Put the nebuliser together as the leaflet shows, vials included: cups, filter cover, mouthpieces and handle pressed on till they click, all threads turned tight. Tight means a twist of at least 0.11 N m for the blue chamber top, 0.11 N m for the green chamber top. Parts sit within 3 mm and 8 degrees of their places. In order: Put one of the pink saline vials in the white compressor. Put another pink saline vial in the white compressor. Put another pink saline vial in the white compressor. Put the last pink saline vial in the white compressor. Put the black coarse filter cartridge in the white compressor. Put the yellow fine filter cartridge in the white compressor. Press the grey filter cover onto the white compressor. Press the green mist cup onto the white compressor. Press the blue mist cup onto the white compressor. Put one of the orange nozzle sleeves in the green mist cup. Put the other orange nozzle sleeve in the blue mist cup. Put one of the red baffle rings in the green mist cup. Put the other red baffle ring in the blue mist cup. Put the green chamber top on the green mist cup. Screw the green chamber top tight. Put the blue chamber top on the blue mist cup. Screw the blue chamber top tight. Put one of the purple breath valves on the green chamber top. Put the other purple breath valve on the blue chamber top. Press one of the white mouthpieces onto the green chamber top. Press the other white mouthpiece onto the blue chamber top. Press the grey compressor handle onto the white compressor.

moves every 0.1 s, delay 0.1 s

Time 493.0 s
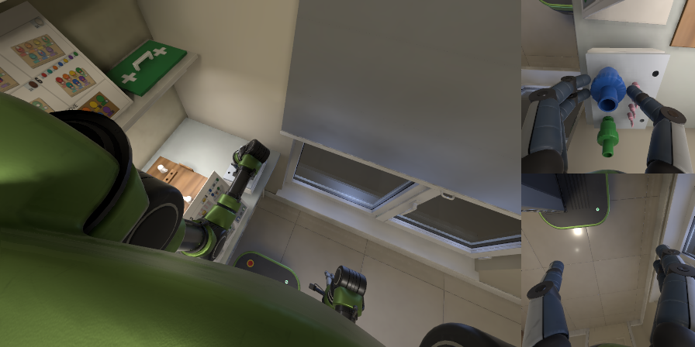C563 R563732237504599510542489590126t500425646i512574647m488574647e534642175 L482711362501600501404501528051t500535645i512467646m488467647e461656279 E525562

L500498500499465501500m500505500
L500499499499500501500t500496500
L500499499499533500500i500501500
L499499499500557500500t500493499i500505499m500506499
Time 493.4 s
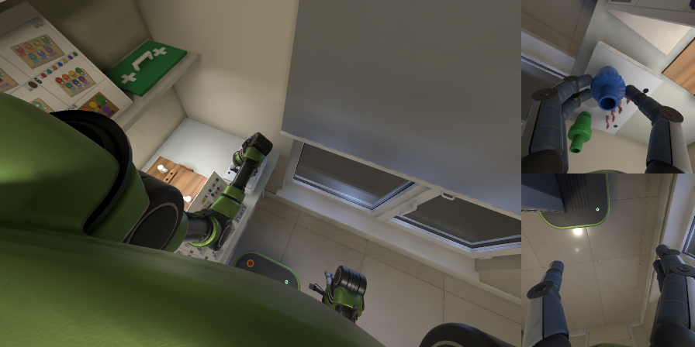C563 R563732237504599510542489590126t500425646i512574647m488574647e534642175 L482711362500600501401500512044t500532645i512471646m488471647e462655282 E525562

L499499499500569500500t500487497i500510498m500510498
L499499499501573500500t500485496i500510498m500511497
L499499499501574500500i500510498m500511497
L499499499501574500500t500488497i500509498m500509498
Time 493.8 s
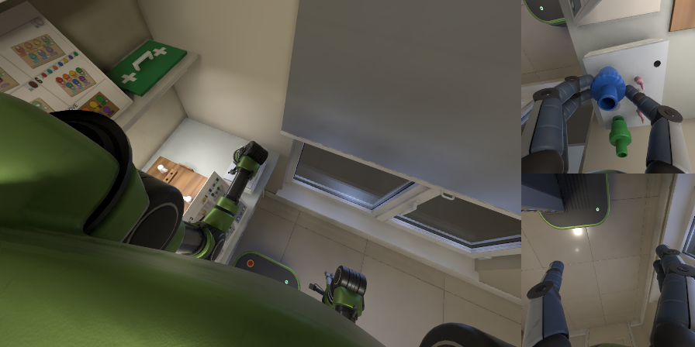C563 R563732237504599510542489590126t500425646i512574647m488574647e534642175 L483711362501600499438502578041t500530645i512472646m488472646e457657271 E525562

L500499498502572500500t500490498i500508499m500508498
L499498499503558500500t500495499i500503499m500504499
L499499499503536499500t500499500i500499500m500499500
L499499500502517499500t500501500i500498500m500498500
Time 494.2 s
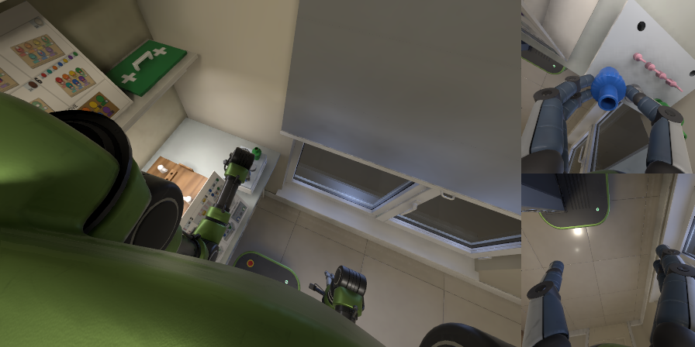C563 R563732237504599510542489590126t500425646i512574647m488574647e534642175 L482711362500600499500501600042t500531645i512472646m488472646e454657263 E525562

Lt500502500i500497500m500497500
L500499499500489500500t500503500i500496500m500496500
L500500499500467500500t500503500
L500500499500448500500m500498500
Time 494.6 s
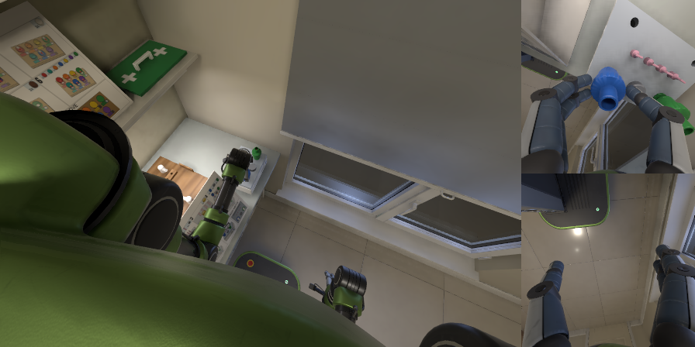C563 R563732237504599510542489590126t500425646i512574647m488574647e534642175 L482711362500600500493500600049t500534645i512468646m488468647e454657264 E525562

L500500500500435500500
L500499501501429501500
L501498501501426501500t500499500i500499500m500498500
L500498502501426501500
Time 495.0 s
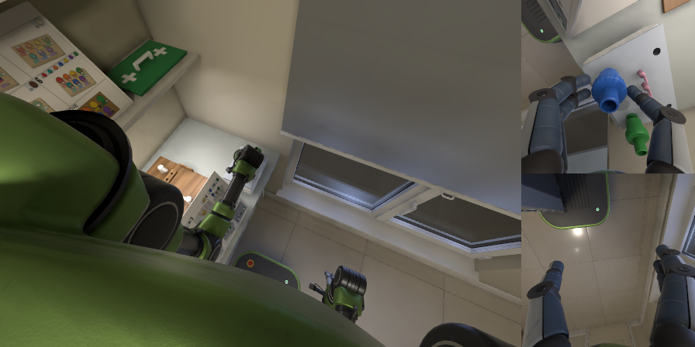C563 R563732237504599510542489590126t500425646i512574647m488574647e534642175 L482712362501600500428501569051t500535645i512467646m488467646e457657272 E525562

L500498501500425501500t500500501i500499500
L499499500499436501500t500495500i500505500m500505500
L499499500499457501500i500505500m500505500
L500499500499488501500t500495500
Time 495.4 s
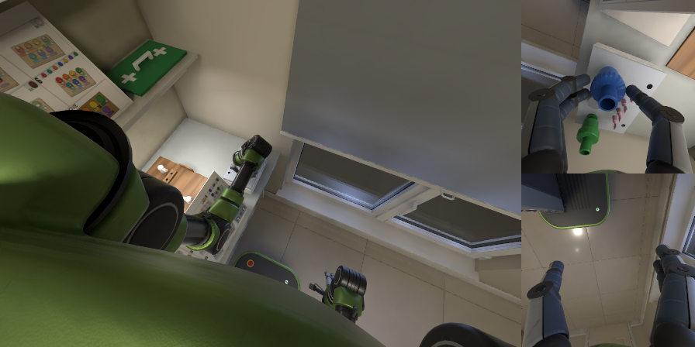C563 R563732237504599510542489590126t500425646i512574647m488574647e534642175 L482711362501600501400501504046t500532645i512470646m488469647e462655283 E525562

L500499499499524501500t500497500i500501500m500501500
L500499499500551500500t500492498i500505499m500505499
L500499498500566500500t500486496i500509498m500509498
L500499498500572500500i500509498
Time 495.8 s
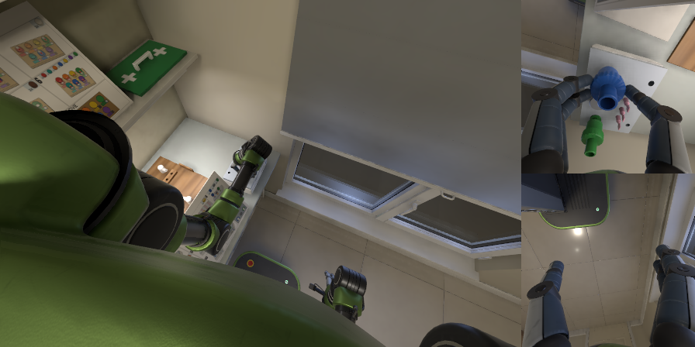C563 R563732237504599510542489590126t500425646i512574647m488574647e534642175 L482712362501600500409501542042t500530645i512471646m488471646e460656278 E525562

L500499498501574500500t500487497i500510498m500509498
L500498498501574500500i500509498
L500498498502573500500t500488497i500508498m500507498
L499498499502564500500t500493498i500504499m500504499
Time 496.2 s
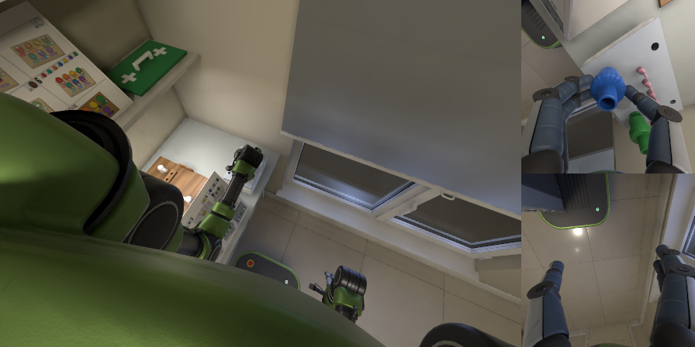C563 R563732237504599510542489590126t500425646i512574647m488574647e534642175 L483712362500600498468502595041t500530645i512472646m488472646e455657266 E525562

L499498499502544499500t500498500i500501500m500501500
L499498499502523499500t500501500i500498500m500498500
Lt500502500i500497500m500497500
L500499499501495500500t500503500i500496500m500496500
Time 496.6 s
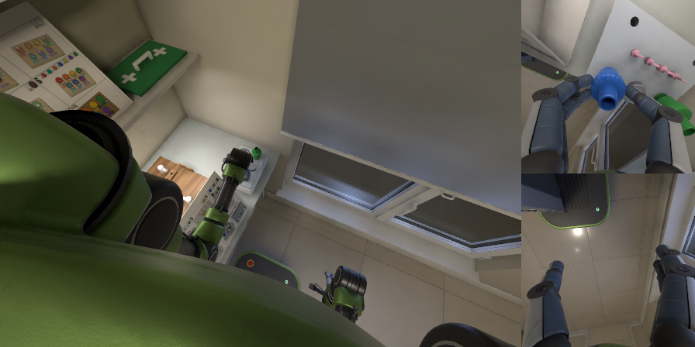C563 R563732237504599510542489590126t500425646i512574647m488574647e534642175 L482711362500600500505500600045t500532645i512470646m488470646e454657263 E525562

L500500499500473500500
L500500499500453500500
L500500500500438500500
L500499501501431500500
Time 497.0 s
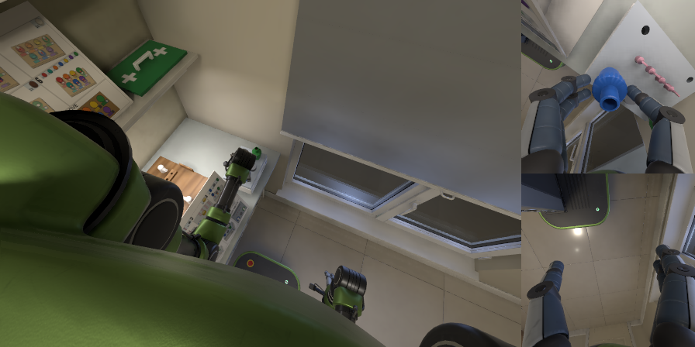C563 R563732237505599510542489590126t500425646i512574647m488574647e535642175 L482712362501600499466501594050t500535645i512468646m488468646e455657266 E525562

L500499501501427501500
L500499502501426501500
L500499501500425501500i500499500m500499500
L500498501500430501500t500495500i500504500m500504500
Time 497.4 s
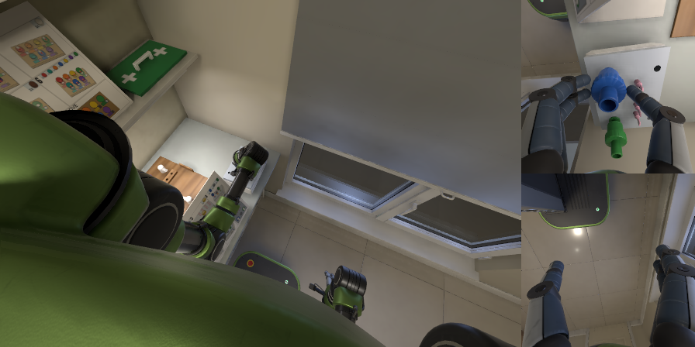C563 R563732237504599510542489590126t500425646i512574647m488574647e534642175 L482712362501600501408501540050t500535645i512467646m488468646e460656277 E525562

L500498500499450501500
L500498500499478501500t500495500
L499499499499514501500t500498500i500501500m500501500
L500499499500544500500t500493498i500504499m500504499
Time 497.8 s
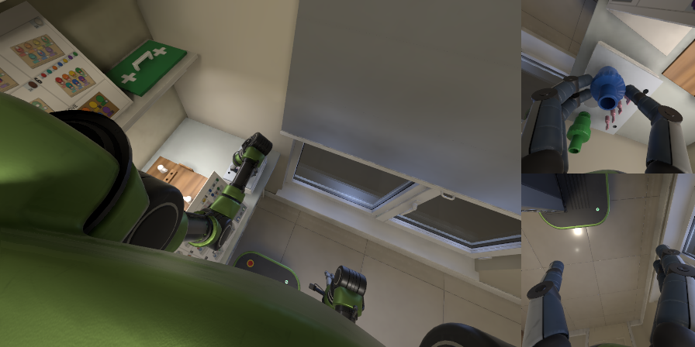C563 R563732237504599510542489590126t500425646i512574647m488574647e534642175 L482712362500600501400500505044t500532646i512470646m488471646e463655283 E525562

L500499498500563500500t500487496i500509498m500509498
L500499498500571500500t500486496i500510498
L500499498500574500500t500486497i500511498m500510498
L500499498501574500500t500487497i500510498
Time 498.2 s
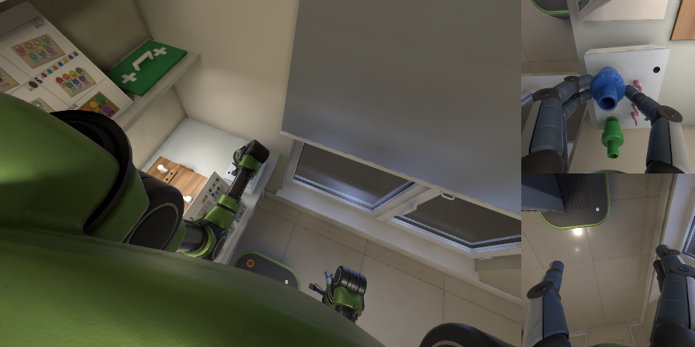C563 R563732237504599510542489590126t500425646i512574647m488574647e535642175 L483712362501600499429502570041t500530645i512472646m488472646e458657273 E525562

L499499498502573500500t500488497i500509498m500509498
L499498498502569500500t500489498i500507499m500507499
L499498499503550500500t500489498m500506499
Lt500490498i500506499
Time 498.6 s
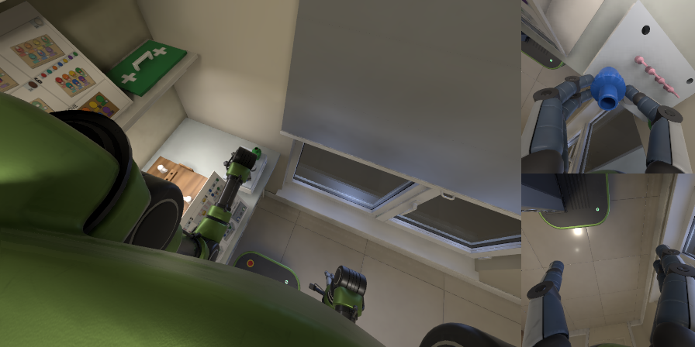C563 R563732237504599510542489590126t500425646i512574647m488574647e534642175 L483712362500600499496501600041t500531645i512472646m488473646e454657264 E525562

Lm500505499
Lt500491498i500505499
L499498499500501499500t500492498m500505499
hold
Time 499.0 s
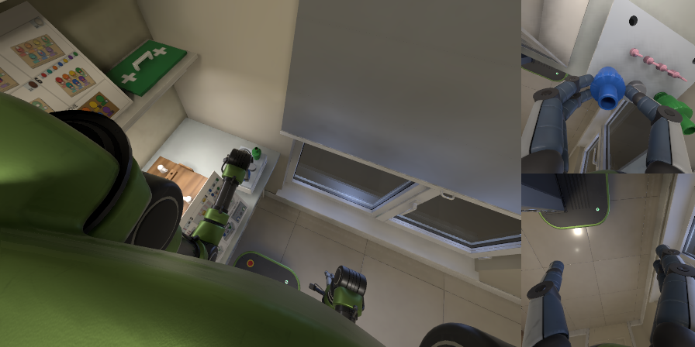C563 R563732237504599510542489590126t500425646i512574647m488574647e534642175 L482712362500600500505500600042t500531645i512472647m488472646e454657263 E525562

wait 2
L499499499t500496499i500502499m500502499
L499499499500501500500t500499500i500501500m500501500
Lt500501500i500499500m500499500
L499499499500497500500t500503500i500497500m500497500
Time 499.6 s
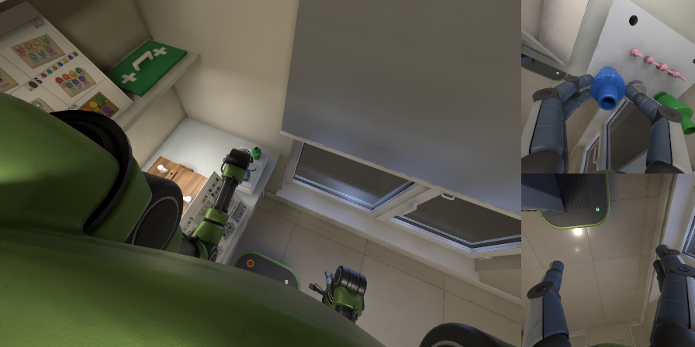C563 R563732237504599510542489590126t500425646i512574647m488574647e534642175 L482712362501600500506500600043t500532645i512471647m488471646e454657263 E525562

L499500499500479500500t500504500i500496500m500496500
L500500499500458500500
L501500499500441500500t500501500i500497500m500497500
L501499501501432501500
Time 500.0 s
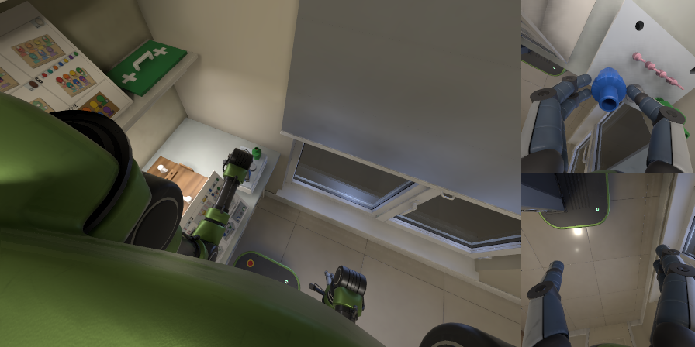C562 R563732237505599510542489590126t500425646i512574647m488574647e535642175 L482712362501600499480501598051t500535645i512468647m488468646e455657266 E525562

L501499502501428501500m500498500
L500499502501426501500
L500499501500425501500
L500498501500427501500t500498500i500502500m500502500
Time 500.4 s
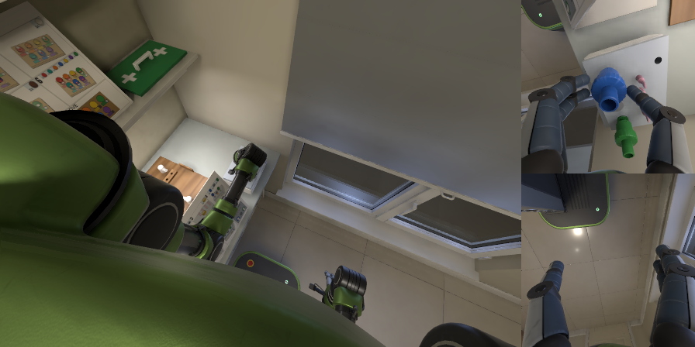C563 R563732237504599510542489590126t500425646i512574647m488574647e534642175 L482712362501600500416501554052t500535645i512466647m488466646e459656276 E525562

L500498500500444501500t500495500i500505500m500505500
hold
L499499499499504501500t500499500i500501500m500501500
L499499499499536500500t500496499i500503499m500502499
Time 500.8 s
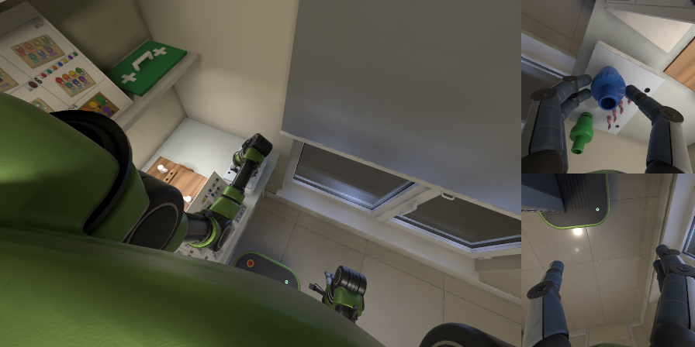C563 R563732237504599510542489590126t500425646i512574647m488574647e534642175 L482712362500600501400500500045t500532645i512470647m488470646e463655283 E525562

L500499498499559500500t500490498i500507499m500506499
L500499498500569500500t500485496i500511498m500510498
L500499498501573500500i500510498
L499499498501574500500t500485496i500511498m500510498
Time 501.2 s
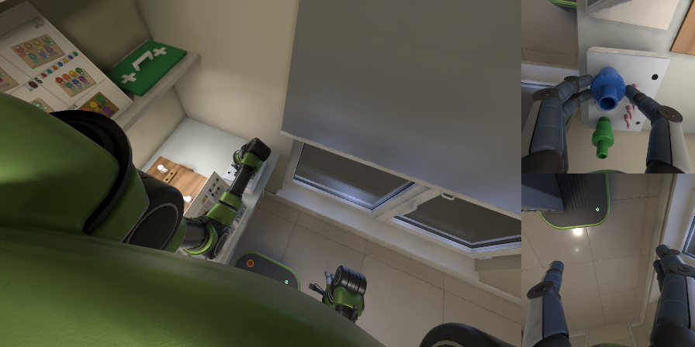C563 R563732237504599510542489590126t500425646i512574647m488574647e534642175 L483712362501600499418501557042t500531645i512472646m488472646e458657273 E525562

L499499498501574500500t500486497i500509498m500509498
L499498498502572500500t500488497i500508498m500508498
L499498499503556500500t500494499i500503499m500503499
L499499499503534499500t500500499i500499500m500499500
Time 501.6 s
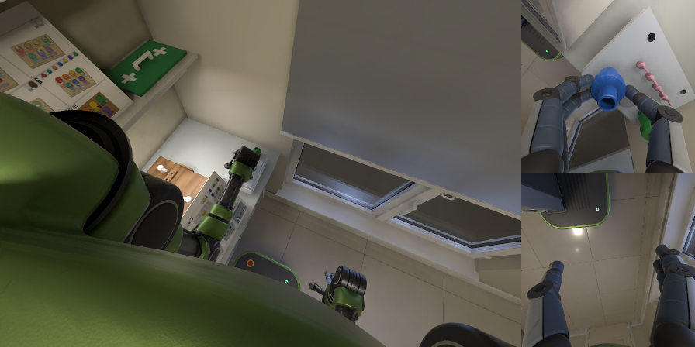C563 R563732237504599510542489590126t500425646i512574647m488574647e534642175 L482712362500600498485502599041t500531645i512472646m488472646e454657264 E525562

L499499499502516499500t500501500i500498500m500498500
L500499499501505499500t500503500i500497500m500497500
L500499499500487500500t500503500i500497500m500497500
L500500499500465500500m500497500
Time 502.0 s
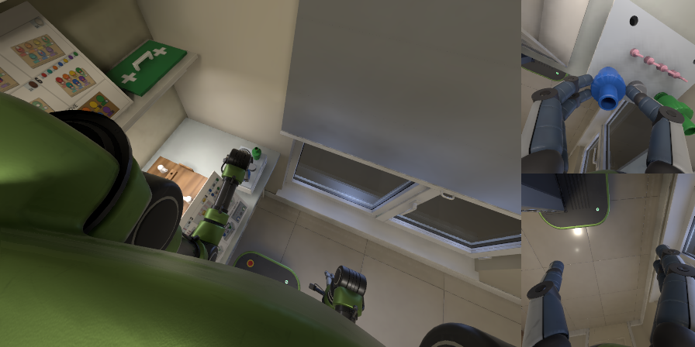C563 R563732237504599510542489590126t500425646i512574647m488574647e534642175 L482712362501600500505500600047t500533645i512470646m488470646e454657263 E525562

L500500499500446500500i500497500
L500500500500434500500m500498500
L500499502501429501500
L500499502501426501500
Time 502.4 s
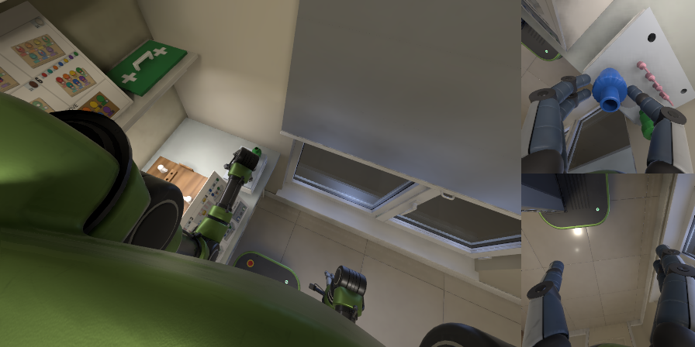C563 R563732237505599510542489590126t500425646i512574647m488574647e534642175 L482712362501600499450501587051t500535645i512467646m488467646e456657270 E525562

L500498501501425501500
L500498501500425501500
L500498500500438501500t500496500i500505500m500504500
L500498500499460501500
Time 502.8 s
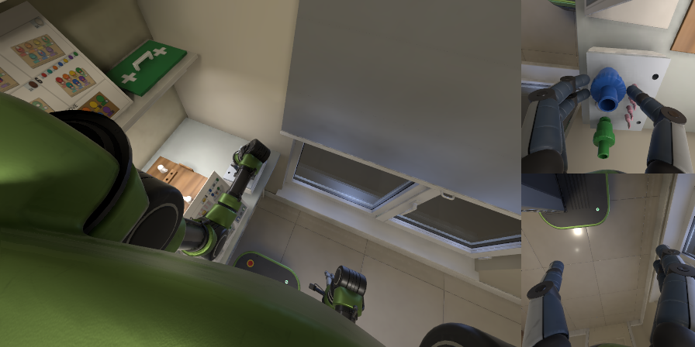C563 R563732237504599510542489590126t500425646i512574647m488574647e534642175 L482712362501600501403501522052t500535645i512466646m488467646e462656281 E525562

L500499499499492501500t500496500
L499499499499527500500t500500501i500501500m500500501
L499499499499553500500t500496500i500503500m500502500
L499499499500567500500t500490498i500507499m500507499
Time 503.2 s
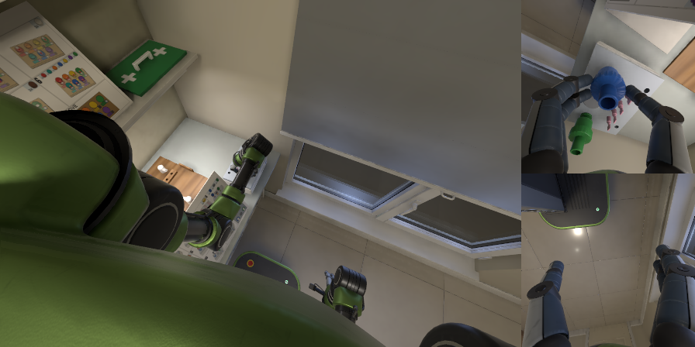C563 R563732237504599510542489590126t500425646i512574647m488574647e534642175 L482712362501600500401500517046t500533645i512470646m488470646e461656280 E525562

L499499498501572500500t500485496i500511498m500511498
L500499499501574500500i500510497
L500499499501573500500t500486497i500511498m500510498
L500499499502572500500t500488497i500509498m500508498
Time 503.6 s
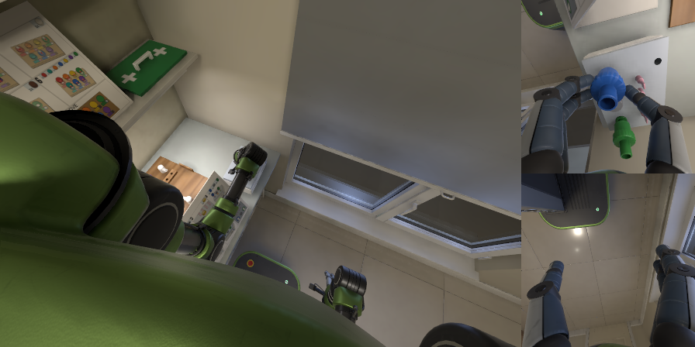C563 R563732237504599510542489590126t500425646i512574647m488574647e534642175 L483712362501600498443502582041t500530645i512472646m488472646e456657269 E525562

L499498499502562500500t500493499i500505499m500504499
L499499499503541499500t500499500i500501500m500501500
L499499499502521499500t500501500i500498500m500499500
Lt500502500i500497500m500497500
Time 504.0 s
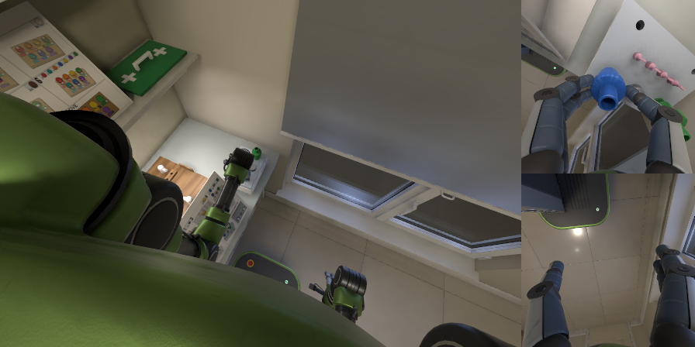C563 R563732237504599510542489590126t500425646i512574647m488574647e534642175 L482712362500600499502501600043t500532645i512472647m488472646e454657263 E525562

L500499499500495500500t500503500i500496500m500496500
L500500499500474500500
L500500499500453500500t500502500
L501500500500438500500
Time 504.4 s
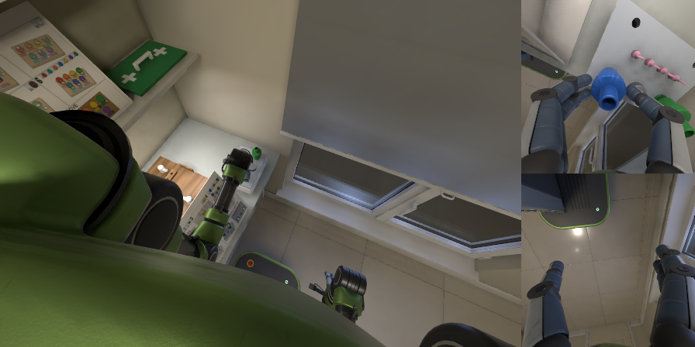C563 R563732237505599510542489590126t500425646i512574647m488574647e535642175 L482712362500600499491501600049t500535645i512468647m488468646e454657265 E525562

L500499501501430500500m500499500
L500499502501427501500
L500498502501426501500
L500498501500426501500t500499500i500498500m500498500
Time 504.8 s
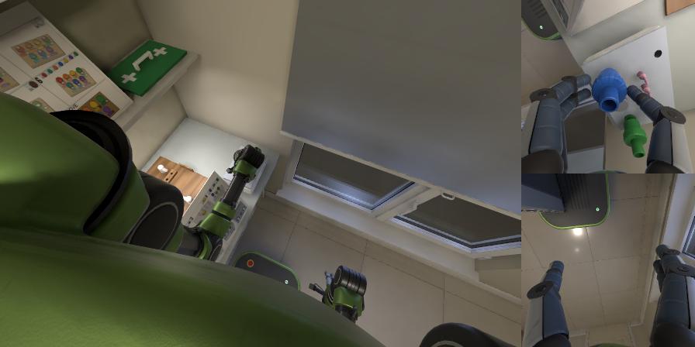C563 R563732237504599510542489590126t500425646i512574647m488574647e534642175 L482712362501600500425501566051t500535645i512468647m488468646e458657274 E525562

L500498501500431501500t500495500i500504500m500504500
L500499500499450502500
L499499499499477501500t500495500
L499499499499514501500t500498500i500501500m500501500
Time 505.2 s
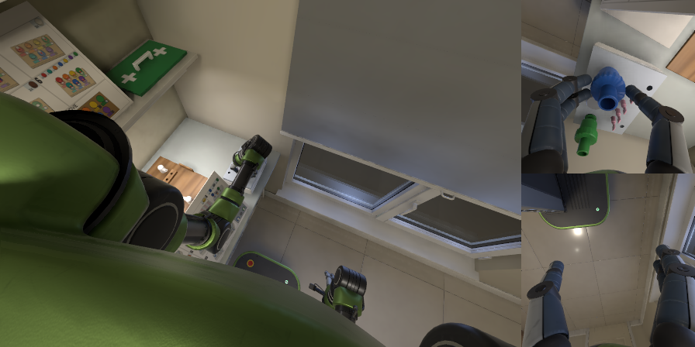C563 R563732237504599510542489590126t500425646i512574647m488574647e534642175 L482712362500600501400500503045t500532645i512470647m488470646e463655284 E525562

L500499499500544500500t500493498i500505499m500504499
L500499498500563500500t500487497i500510498m500509498
L500499498500571500500t500487496i500511497m500509498
L499499498500574500500t500486496i500511497m500510498
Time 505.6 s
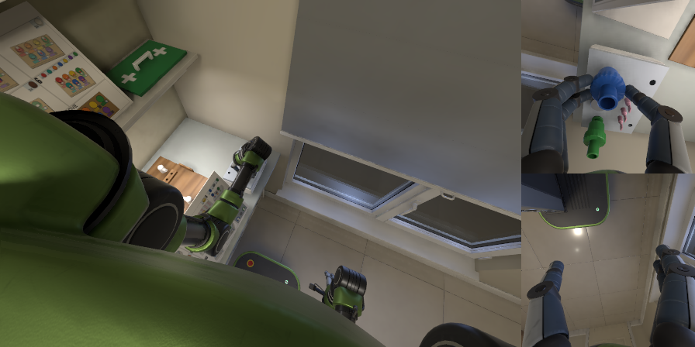C563 R563732237504599510542489590126t500425646i512574647m488574647e534642175 L483712362501600500411501545041t500530645i512472646m488472646e459656276 E525562

L499499498501574500500t500487497i500510498m500508498
L499498498502572500500t500488498i500509499m500507499
L499498498502568500500t500489498i500508499
L499498499503550500500t500490498i500507498m500506499
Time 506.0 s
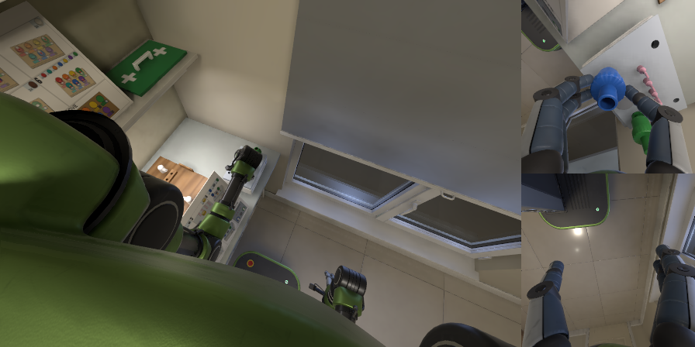C563 R563732237504599510542489590126t500425646i512574647m488574647e534642175 L483712362500600498471502596041t500531645i512472647m488473646e454657265 E525562

Lt500490498i500506498m500505499
L499498500502512499500t500491498i500505498m500504499
Lt500492499i500505499m500504499
hold
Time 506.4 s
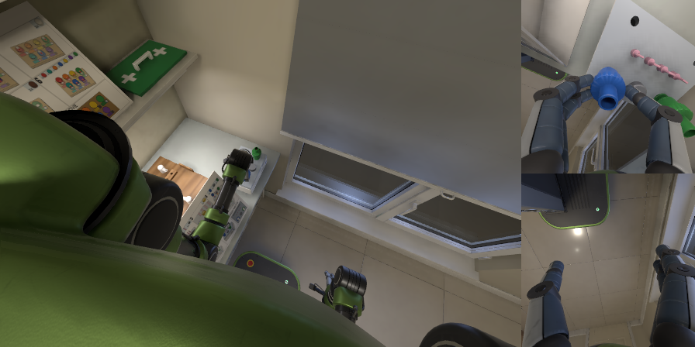C563 R563732237504599510542489590126t500425646i512574647m488574647e534642175 L482712362500600500505500600042t500531645i512472646m488472646e454657263 E525562

Li500506499
hold
Lt500496499i500503499m500503499
L499499499t500499500i500501500m500501500
L499499499500501500500t500501500i500499500m500499500
Lt500503500i500497500m500497500
